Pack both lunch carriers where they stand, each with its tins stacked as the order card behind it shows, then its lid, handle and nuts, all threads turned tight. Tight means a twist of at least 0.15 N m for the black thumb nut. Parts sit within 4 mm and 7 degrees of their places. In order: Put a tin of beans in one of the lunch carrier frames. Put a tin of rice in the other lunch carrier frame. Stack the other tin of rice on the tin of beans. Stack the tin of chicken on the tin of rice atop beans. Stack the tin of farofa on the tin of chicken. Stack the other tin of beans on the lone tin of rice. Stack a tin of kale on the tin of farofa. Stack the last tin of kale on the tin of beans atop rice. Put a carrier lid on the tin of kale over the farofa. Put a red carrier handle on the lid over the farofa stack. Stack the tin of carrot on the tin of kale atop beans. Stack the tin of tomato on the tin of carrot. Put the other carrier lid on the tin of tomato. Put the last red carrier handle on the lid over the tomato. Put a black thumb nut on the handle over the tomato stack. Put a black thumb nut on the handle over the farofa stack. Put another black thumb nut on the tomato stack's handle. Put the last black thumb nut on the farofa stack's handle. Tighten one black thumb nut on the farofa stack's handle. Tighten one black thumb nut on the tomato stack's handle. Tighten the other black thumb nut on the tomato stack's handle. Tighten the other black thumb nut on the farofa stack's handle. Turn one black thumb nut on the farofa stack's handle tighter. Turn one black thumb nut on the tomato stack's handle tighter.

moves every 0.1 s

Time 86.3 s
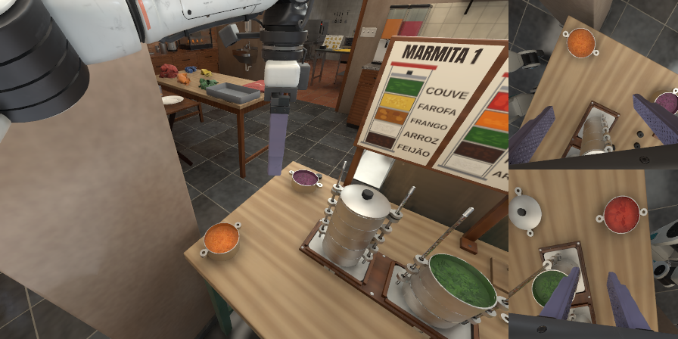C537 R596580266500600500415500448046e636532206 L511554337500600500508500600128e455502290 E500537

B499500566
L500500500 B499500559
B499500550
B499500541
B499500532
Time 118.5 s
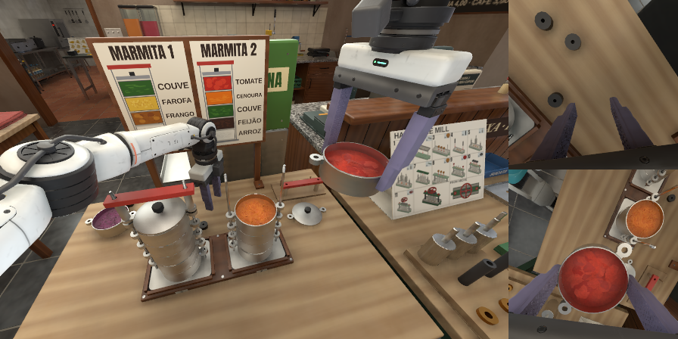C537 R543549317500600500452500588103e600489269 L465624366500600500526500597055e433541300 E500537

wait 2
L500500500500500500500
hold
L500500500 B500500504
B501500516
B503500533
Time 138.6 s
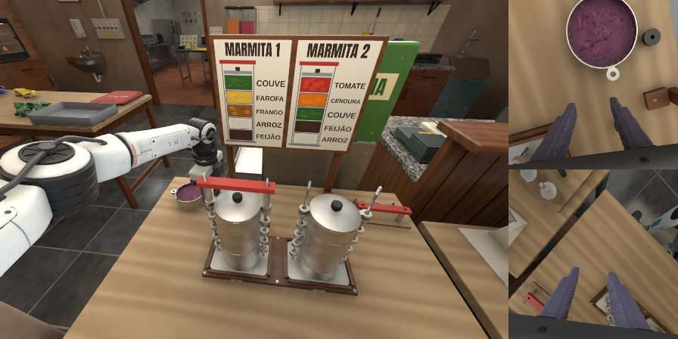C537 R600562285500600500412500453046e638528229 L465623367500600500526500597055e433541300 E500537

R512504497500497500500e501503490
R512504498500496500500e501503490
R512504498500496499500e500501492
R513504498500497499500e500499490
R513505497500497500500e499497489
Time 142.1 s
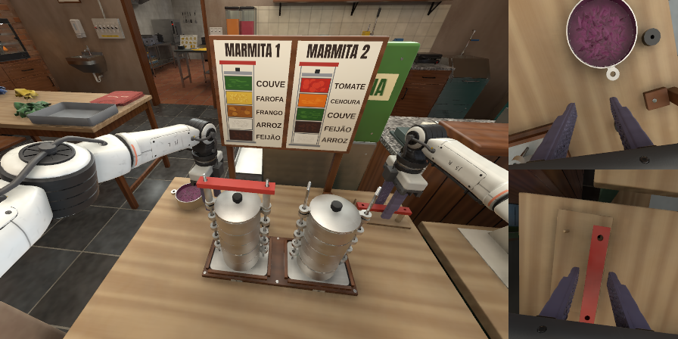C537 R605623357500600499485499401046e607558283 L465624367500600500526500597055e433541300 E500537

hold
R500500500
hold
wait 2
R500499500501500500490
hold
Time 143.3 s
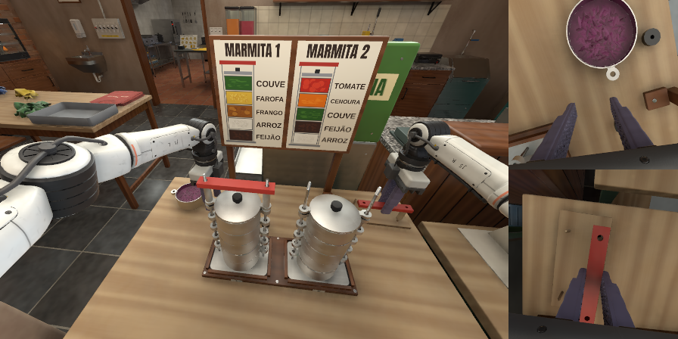C537 R605619357500600500485500401023e608557282 L465624367500600500526500597055e433541300 E500537

R496460498
R491452496
R484451492499500500500
R478454489
R474455488e502483500
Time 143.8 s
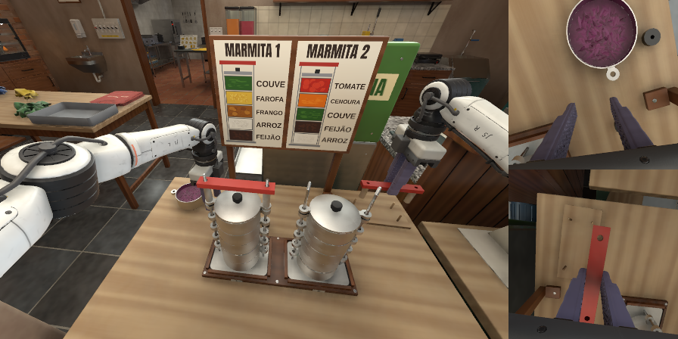C537 R597594354500600500485500401023e611549282 L465624367500600500526500597055e433541300 E500537

R471456487500499500500e504475499
R469458485e504470499
R468460484499499501500e501468500 Le499500500
R467462484e499467499
R465463484e495466501
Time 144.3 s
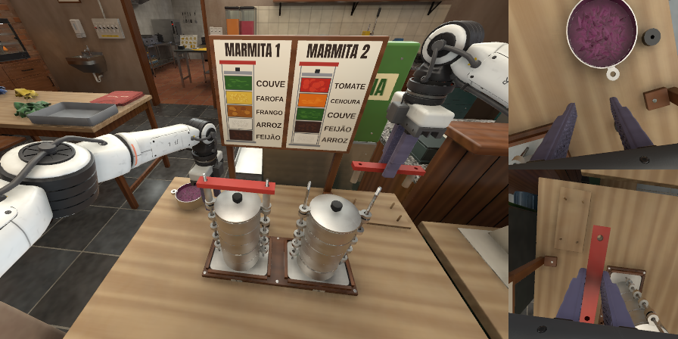C537 R580572345500600500487500401023e612533282 L465624367500600500526500597055e433541300 E500537

R463463484e492465501
R462465483e490465500
R461467482500499501500e489464498
R460470481e486463497
R459473480499499500500e483463496
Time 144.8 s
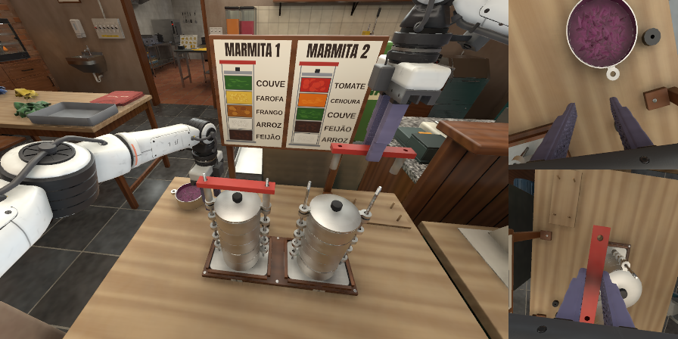C537 R559554335500600500488500401023e606513282 L465623367500600500526500597055e433541300 E500537

R457477480e481465496
R456481479e480473499
R460487481
R468493485
R479497491500499501500
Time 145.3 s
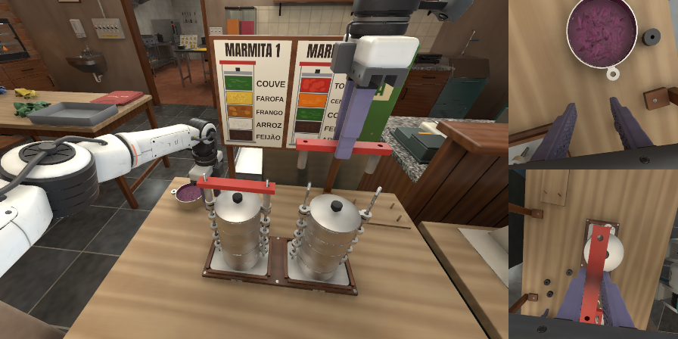C537 R538546325500600500488500401023e596500282 L465624367500600500526500597055e434541300 E500537

R491499496
hold
hold
hold
hold
R507501493
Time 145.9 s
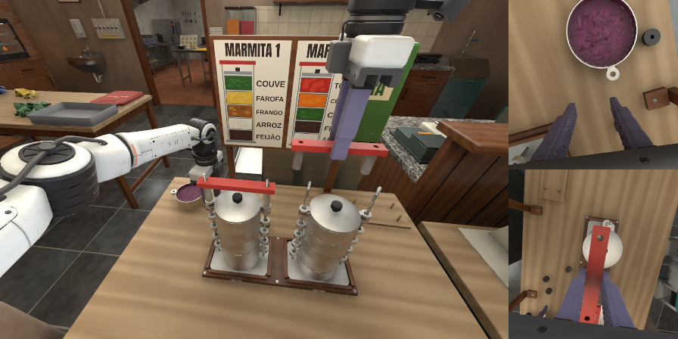C537 R537546325500600500489500401023e595500282 L465624367500600500526500597055e433541300 E500537

R514503487
R515506486
R511509489
R506507494
hold
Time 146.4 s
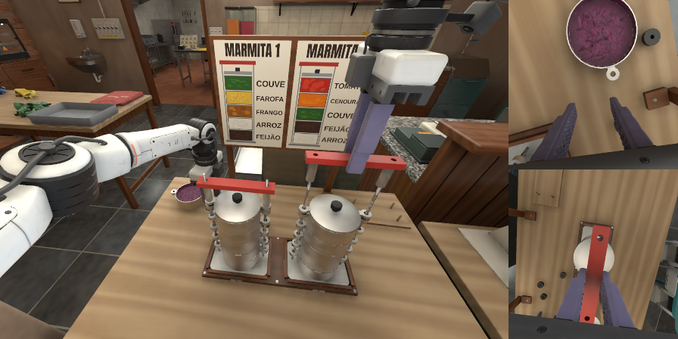C537 R543550319500600500489500401023e603503278 L465624367500600500526500597055e433541300 E500537

R500500499
hold
hold
R500500500
R500501500
R500507500
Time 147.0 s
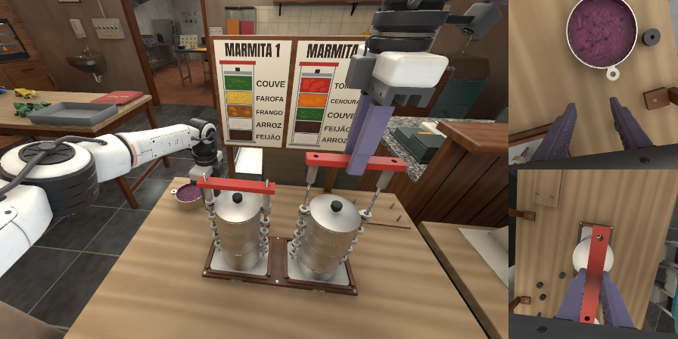C537 R543550319500600500489500401023e603503278 L465624367500600500526500597055e433541300 E500537

R500512500
R500514500
R500513500
R500508499
hold
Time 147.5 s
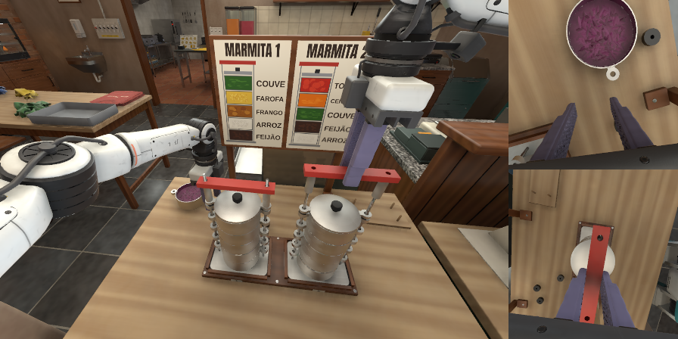C537 R543556319500600500489500401023e605505279 L465624367500600500526500597055e433541300 E500537

R500500500
hold
R500501501
R500509501
R500517500e502503500
R500523499
R500525500
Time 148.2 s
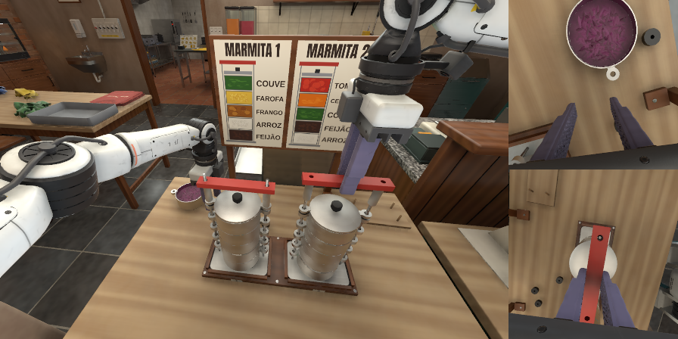C537 R543563319500600500489500401023e606507279 L465624367500600500526500597055e433541300 E500537

R500520500
R500512500
R500505500
R500501500
hold
hold
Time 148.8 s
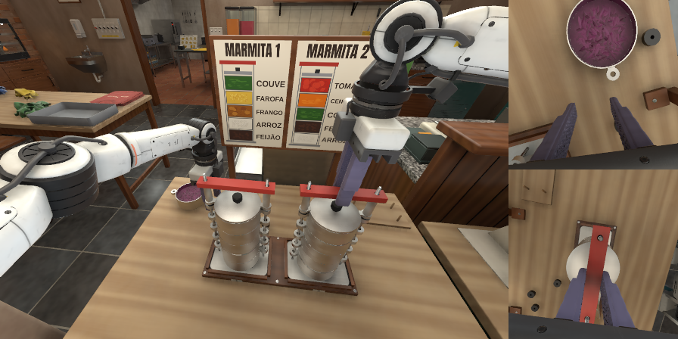C537 R543569319500600500489500401023e607510280 L465624367500600500526500597055e433541300 E500537

R500500500500500500523 L500492499
L499484496
L498479487
R500498500 L496479478
R500490500 L494479471
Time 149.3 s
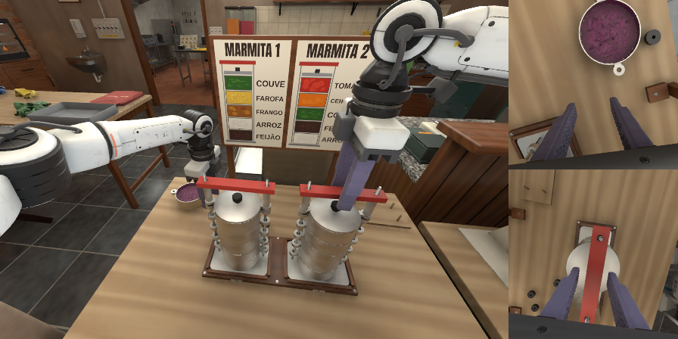C537 R543569319500600500489500401046e607510280 L465615361500600500526500597055e424534299 E500537

R500481500 L494481467
R500468500500502500500 L495484472
R501459499500505499509 L496488481
R503463494500514500500 L498494491
R507475489500524500500e503484487
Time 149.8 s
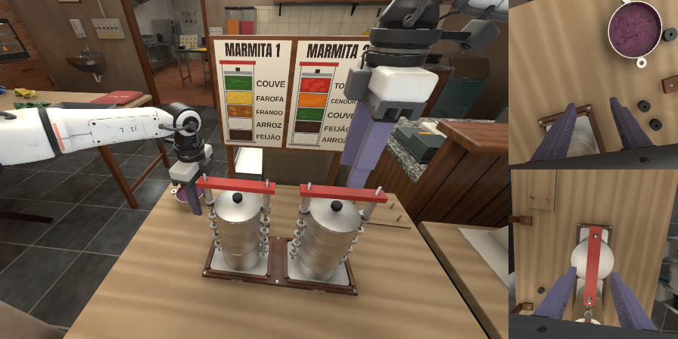C537 R544552318500600500479500402055e605503278 L462608349500600501526499597055e412527295 E500537

R513490483500532500500
R515501478500537500500
R515508477500539500500
R514511479499540500500
R513513481499540500500e516501482 L500500500
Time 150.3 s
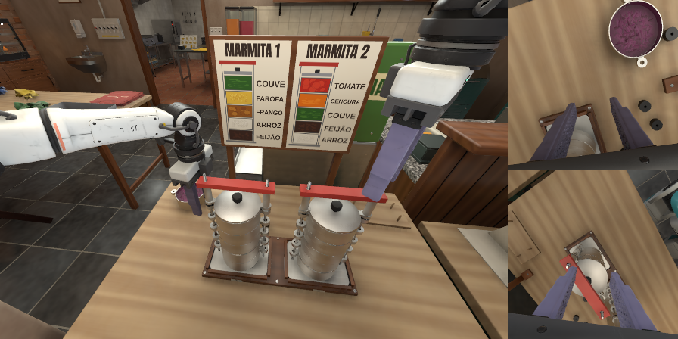C537 R551552307500600500422500438055e613501268 L462608349500600500526500597055e412527295 E500537

R512514483500539500500e514500482
R511515483500539500500e514503483
R511516483499540500500e513505484
R511517485499540500500e512505485
R511517485500540500500
